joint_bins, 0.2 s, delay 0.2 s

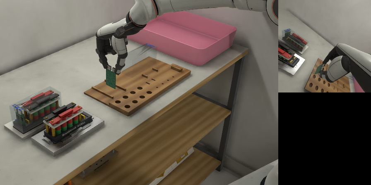R joints -17 13 97 -11 36 -8, 686 208 953, 3 -1 -100, 96 29 3, 17, tips 21 40 177, 22 92 178, 9 64 89, -14 61 80, -31 59 72. Torso joints 393. Camera -343 787 1604, 70 -47 -54, -54 -84 4

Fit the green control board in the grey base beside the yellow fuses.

111 134 125 107 127 159 2 128 128 128 128 128 128 128 128 128 128 128 128 128 128 128 128
